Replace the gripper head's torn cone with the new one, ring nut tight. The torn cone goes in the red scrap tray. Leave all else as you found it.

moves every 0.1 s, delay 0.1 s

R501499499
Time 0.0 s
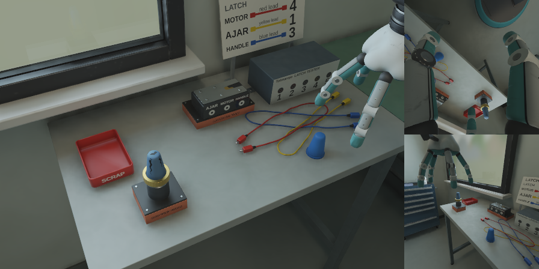C544 R572600369500600500405500470158t500410647i585472647m553573647r447573647l415472647e628531284

B503503500
B511509500
B521518500
B531527500
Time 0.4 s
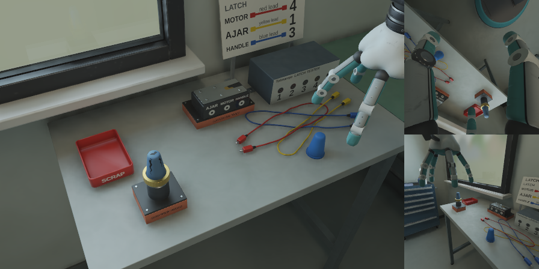C544 R570599371500600501405500470158t500410647i585472647m553573647r447573647l415472647e626531285

R498501502 B538534500
B543538500
B546540500
B546540499
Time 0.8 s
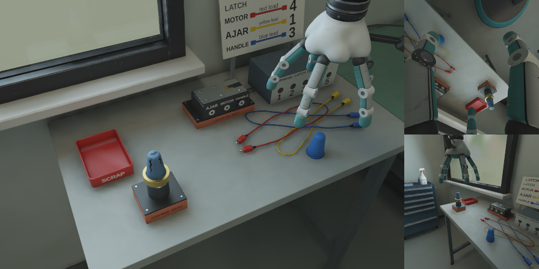C544 R550600383500600500405500470158t500410647i585472647m553573647r447573647l415472647e608531296

B543537499
B537532500
B529526500
B519517500
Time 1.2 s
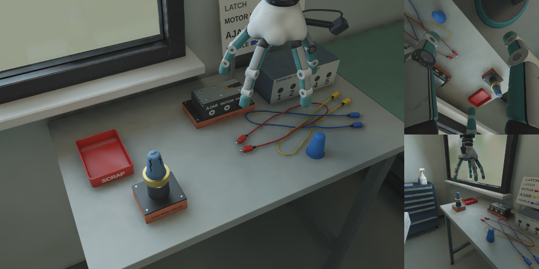C544 R529600396500600500405500470158t500410647i585472647m553573647r447573647l415472647e587531309

B509508500
hold
hold
hold
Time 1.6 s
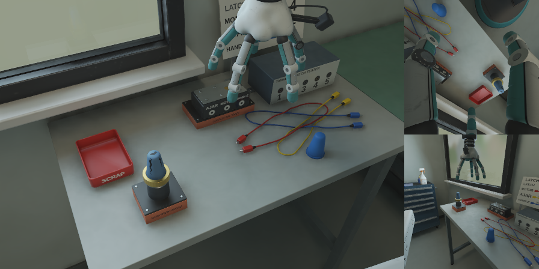C544 R526599397500600500405500470158t500410647i585472647m553573647r447573647l415472647e582531312

hold
hold
hold
hold
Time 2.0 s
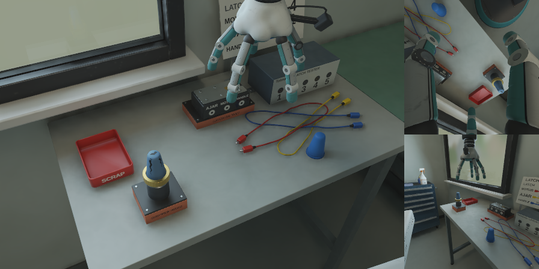C544 R526600398500600500405500470158t500410647i585472647m553573647r447573647l415472647e581531312

R498500498500514500500t500503500i497501500m498498500r502498500l503501500
R493501496500529500500t500506500i494502500m496495500r504495500l506502500
R490502495500535500500t500509500i492503500m495493500r505493500l508503500
R489502495500535500500t500510500i491503500m494492500r506492500l509503500
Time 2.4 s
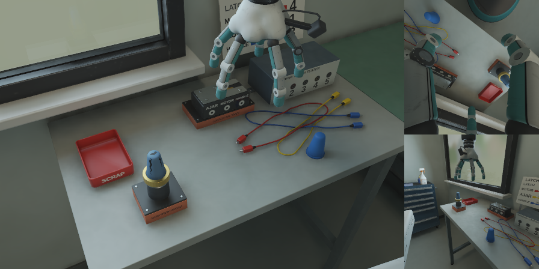C544 R523600397500600500400500497154t500415647i581474647m550569647r450569647l419474647e581531312

R487502494500534500500t500509500i490503500m494492500r506492500l510503500
R484503493500534501500t500507500i490503500m494491500r506491500l510503500
R481503492500535501500t500505500i490503500m494491500r506491500l510503500
R479504491500535500500t500505500i490503500m494491500r506491500l510503500
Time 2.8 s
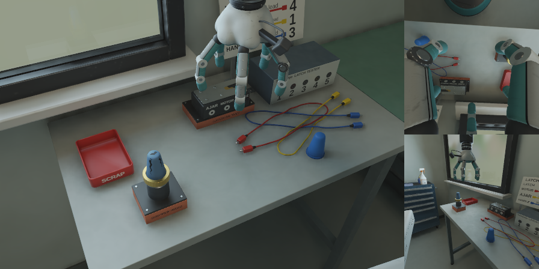C544 R516602394500600500412500547129t500426647i569478647m542558647r458558647l431478647e579531314

R477505490500534500500t500506500i490503500m494492500r506492500l510503500
R475505490500534501500t500507500i496501500m498497500r502497500l504501500
R473504489500535501500t500508500i496502500m498497500r502497500l504502500
R471506488500535500500t500499500i496501500m498497500r502497500l504501500
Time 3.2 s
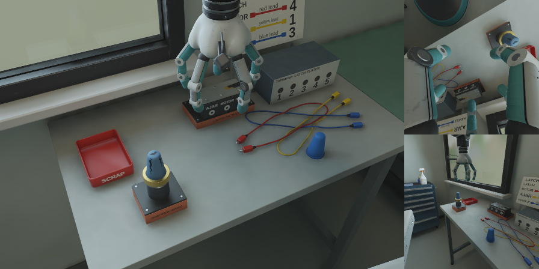C544 R505604390501600500447500585112t500434647i559480647m537551647r463551647l441480647e575532316

R471506488500534500500t500508500i482506498m489484498r511484498l518506498
R471507488500534501500t500500499i499500500m499499500r501499500l501500500
R472508488500535501500t500504500
R472510488500535501500t500502499i507498500m504506500r496506500l493498500
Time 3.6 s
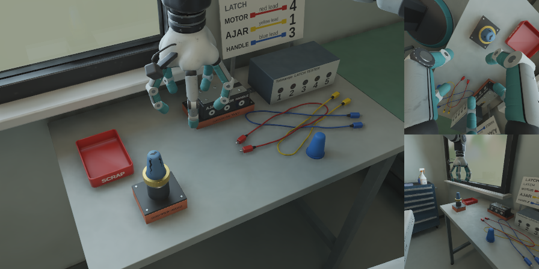C544 R492607386501600500497500600097t500438647i551483647m532543647r468543647l449483647e569534319

R474512489500535501500t500502500i504499500m502503500r498503500l496499500
R476514490500534501500
R479517491500534500500
R483519493500535500500
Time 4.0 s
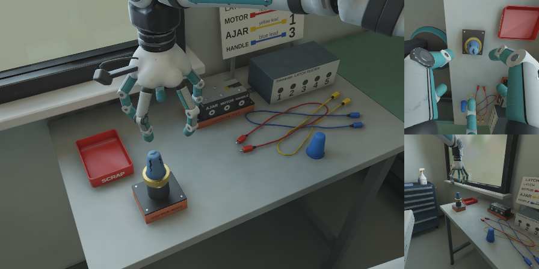C544 R480614381501600500547500588103t500440647i557481647m535548647r465548647l443481647e562536321

R488519494501535501500
R492519496501535501500
R495517497500534501500
R497516498500534500500
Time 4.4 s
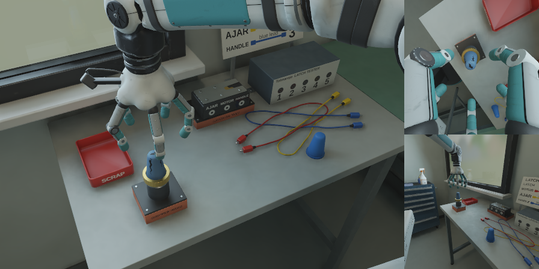C544 R475622379501600500585500552103t500440647i557481647m535548647r465548647l443481647e557538323

R499514498500535500500
R500511498500532501500
R501506499500520501500
hold
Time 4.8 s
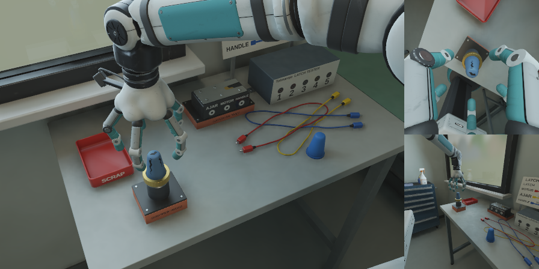C544 R473628379500600499600500507103t500440647i557481647m535548647r465548647l443481647e555539324

hold
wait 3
R503498499
hold
R502498499
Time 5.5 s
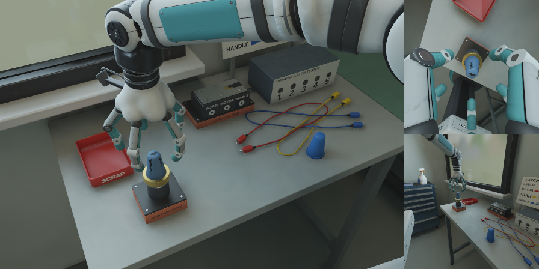C544 R474628379500600499600500505103t500440647i557481647m535548647r465548647l443481647e556539324

hold
hold
R502509499t500502500i499500500m499499500r501499500l501500500
R502520499t500505500i496501500m497496500r503496500l504501500
R502529499t500508500i492503500m495493500r505493500l508503500
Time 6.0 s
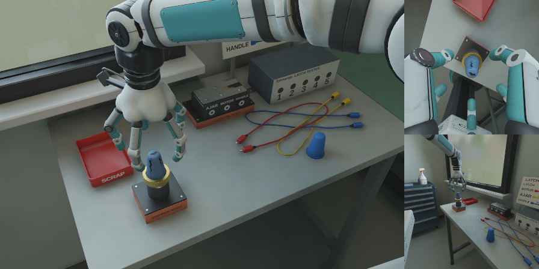C544 R474630379500600499600500505103t500440647i557481647m535548647r465548647l443481647e555539324

R502532499t500510500i490503500m494492500r506492500l510503500
R502531499t500503499i496502499m497496499r503496499l504502499
R502527499t500513497i483506496m489485496r511485496l517506496
R502521499t500502500i498501500m499498500r501498500l502501500
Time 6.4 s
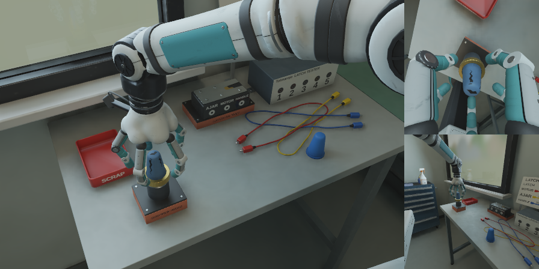C544 R474643379500600499600500505084t500450646i548484647m529541647r471541647l452484647e552541326

R501514499t500503500i495501500m497496500r503496500l505501500
R501507500t500497502i504498502m503504502r497504502l496498502
Rt500499501i502499501l498499501
hold
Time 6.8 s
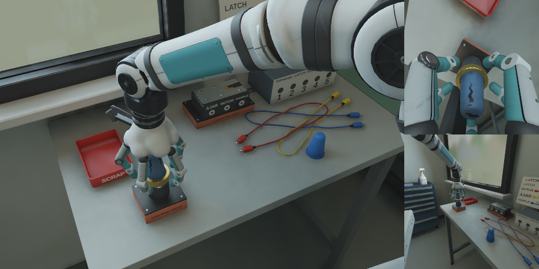C544 R474651379500600499600500505073t500454646i543486646m526535646r474535646l457486646e550543327

hold
R501499499t500504500i496501500m497497500r503497500l504501500
R501499499500499500500t500507500i493503500m495494500r505494500l507503500
Rt500510500i490503500m494491500r506491500l510503500
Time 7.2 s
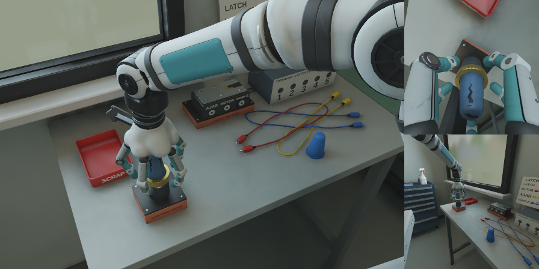C544 R474651379500600499600500505073t500455647i543486647m526536647r474536647l457486647e550543327

R501499500500499500500t500510500i489504500m493490500r507490500l511504500
R501499500500498500500t500505500i495502500m497495500r503495500l505502500
R501499499500497500500t500505500i499500500m499499500l505502500
R501499499500492500500t500510496i486505494m491487494r509488494l514505494
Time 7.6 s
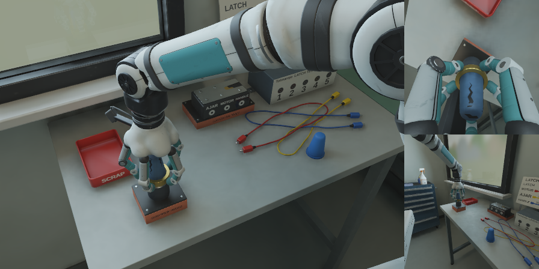C544 R474650379500600499600500508056t500464647i535489647m521529648r479529648l466489647e550543327

R501499499500483500500t500520491i472509486m483475485r518476485l527509486
R502499499500468500500t500525487i465511480m478469479r522470479l534511480
R502498499500454501500t500524488i466510481m480470480r521471480l532510481
R501498499500448501500t500525487i465510480m479469479r521471480l533511480
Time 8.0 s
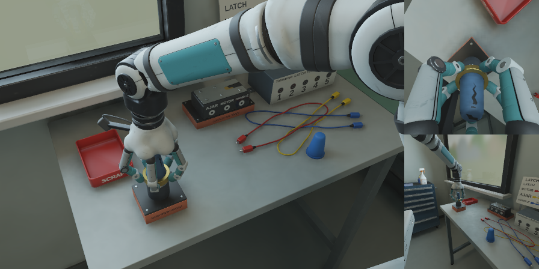C544 R474651379501600499591500543052t500466646i533490646m520528646r480527646l468490646e550543327

R501498499500446500500r521470479l534511480
R501498499500446500500t500526487i464511479m478468478r522470479
R501498499500446500500
R501498499500446500500i463511478m478467477r522469478l535511479
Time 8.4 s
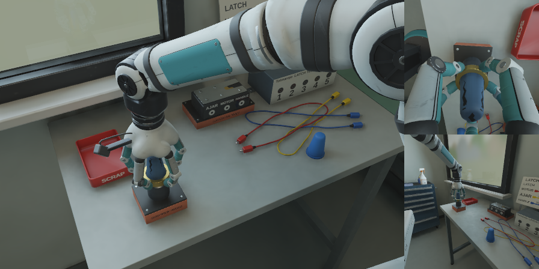C544 R474651379501600500532500595052t500466646i533490646m520528646r481528646l468490646e550543327

R501498499500446500500
R501498499500447500500
R501498499500447500500
R501498499500446500500
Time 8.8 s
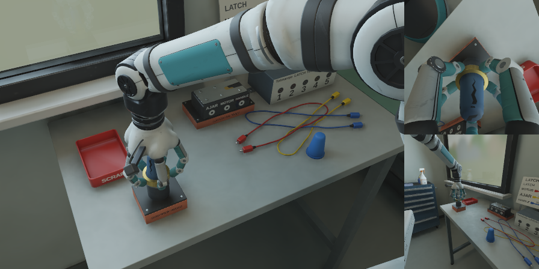C544 R474651379501600500454500589052t500466646i533490646m520528646r481528646l468490646e550543327

R501498499500446500500
R501498499500447500500
R502498499500448500500
R502498499500449500500
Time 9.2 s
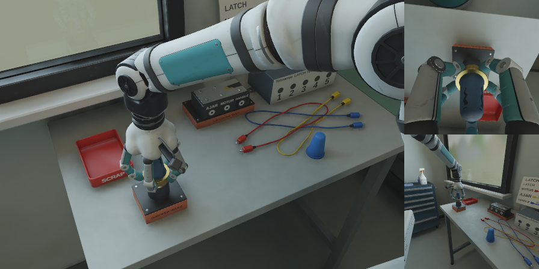C544 R474651379500600501404500529052t500466646i533490646m519528646r480528646l468490646e550543327

R502498499500449500500
R502498499500449500500
R502498499500449500500
R502498499500449500500i464511479m479467478
